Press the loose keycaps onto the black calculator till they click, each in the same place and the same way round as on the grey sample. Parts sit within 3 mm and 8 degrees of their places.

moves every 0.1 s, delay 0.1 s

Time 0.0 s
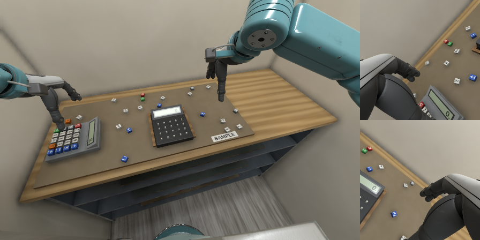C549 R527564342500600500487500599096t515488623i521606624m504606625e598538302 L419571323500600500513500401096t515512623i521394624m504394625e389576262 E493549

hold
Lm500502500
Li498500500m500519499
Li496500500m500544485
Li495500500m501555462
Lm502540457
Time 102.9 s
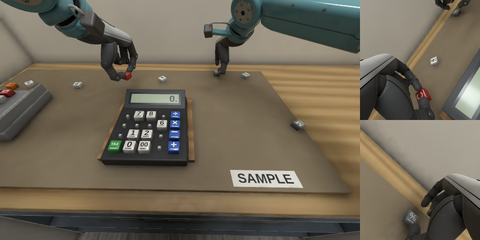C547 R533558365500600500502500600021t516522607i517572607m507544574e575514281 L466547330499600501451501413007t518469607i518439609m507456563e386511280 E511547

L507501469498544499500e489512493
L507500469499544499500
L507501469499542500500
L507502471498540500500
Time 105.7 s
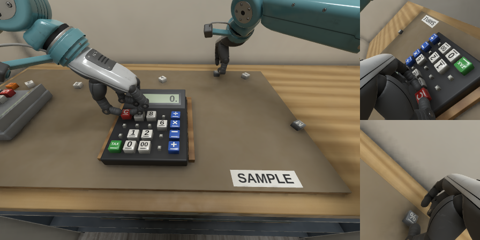C547 R533558365500600500502500600021t516522607i517572607m507544574e575514281 L471555306500600500400500498008t519470607i519439608m507456563e382520280 E511547

L500502500t500503500i500496501
L499498500500500501500t499503500i499494501
L496493500500500503500t500501500i499493502
L491493501500500506500i499495501m500500501
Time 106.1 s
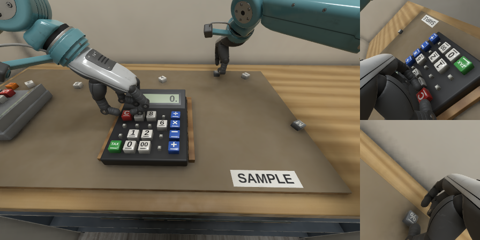C547 R533558365500600500502500600021t516522607i517572607m507544574e575514281 L470554306499600500400499498014t518474607i518434608m507456563e382520280 E511547

L487498502500500507500t500499500i500499500m500501506
L491508502500500505500t499499499i499501499m500501507
L497515500m500501507
L499512500m500500505
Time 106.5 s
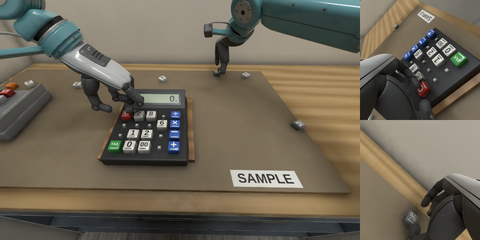C547 R533558365500600500502500600021t516522607i517572607m507544574e575514281 L466555307493600500400493498014t518473606i518433607m507457569e382520280 E511547

Li500500502
hold
Li500500503
Li499500504
R499504501t501505500i501495500 L497503500t499505500i498494504
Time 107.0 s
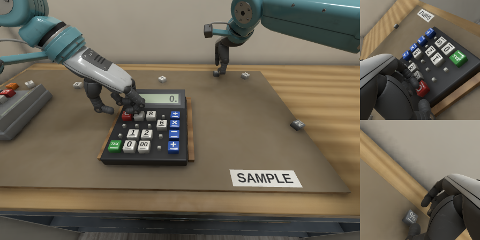C547 R533558365500600500502500600021t516522607i517572607m507544574e575515281 L466555307493600500400493498013t517473606i518433605m507457573e382520280 E511547

R499511501 L497494500i498493504m500500501
R499514500i501495500 L496487503i498492503e503492500
R500509500i500495500 L495483508e502491499
R501503500t500501500i500495501 L487484515500500500500i500500499
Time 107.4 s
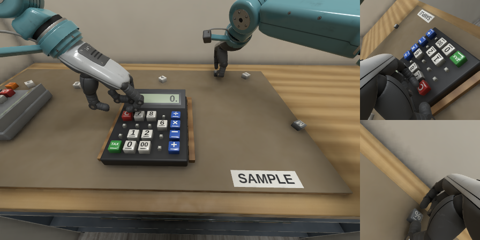C547 R532562365500600500502500600014t517526607i518567607m507544574e575516281 L465551307492600500400492498021t517478606i516426610m506457574e383517280 E511547

Rt500502499i500495500 L478488526500500498500i501503498
Rt501503500i501495500 L471492535500499498500
Rt501504500i501495500 L468496540500499498500
Rt500499500i500499500 L466500542500499498500
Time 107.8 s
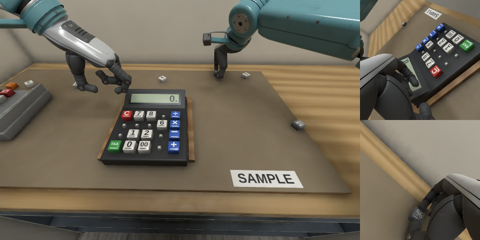C547 R533563365500600500502500600009t518529607i518561608m507544574e576516281 L455547319495600500400495498021t516478606i517428608m506457574e382520280 E511547

Rt500501499i500498498m500500499 L465503543500499497500e503502503
Rt500503498i501496497m500500497 L467510541
R500500500 L469520538501500498500
R497495497t500504498i501495498m500500497 L475527531
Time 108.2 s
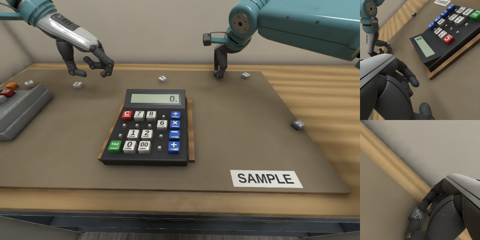C547 R533563365500600500502500600008t518530606i518561608m507544572e575516281 L441550337499600499400499497020t516478606i517428608m506457574e383522283 E511547

R493487493m500500497 L482525521
R485476483m500500497 L491517511501500500500
R475467473m500500497 L497508505
R466467465
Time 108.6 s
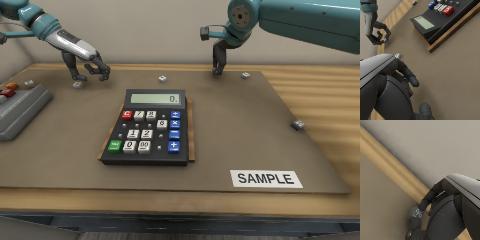C547 R528556360500600500502500600007t518531606i518561608m507544568e575510279 L435559345500600499400500497020t516478606i517428608m506457574e384525284 E511547

R462476460m500500497e492474490
R460486458
R460495457m500500497
R460498457
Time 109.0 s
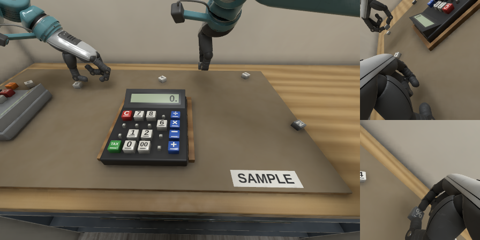C547 R512546343500600501502499600007t518531606i518561608m507544565e571501276 L435558345500600500400500497020t516478606i517428608m506457574e384525284 E511547

R460500457e482486495
R460500458m500501499e478486495
R460500458
R460501458e473497500
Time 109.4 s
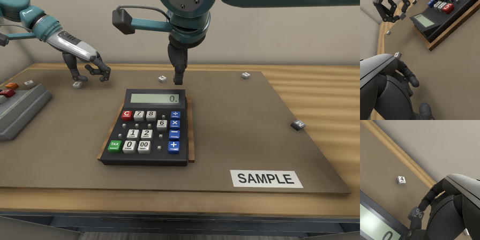C547 R495547325500600501502499600007t518531606i518561608m507544563e562496274 L435559345500600500400500497020t516478606i517428608m506457574e384525284 E511547

R460500457e471499500
R461501459
R464501462
R471503469
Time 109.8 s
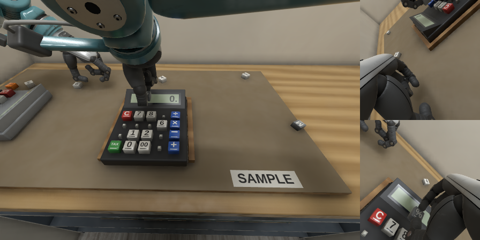C547 R478547307500600500502500600007t518531606i518561608m507545563e549495273 L435559345500600500400500497020t516478606i517428608m506457574e384525284 E511547

R480505479 L500500500
R489505489
R496503495
hold
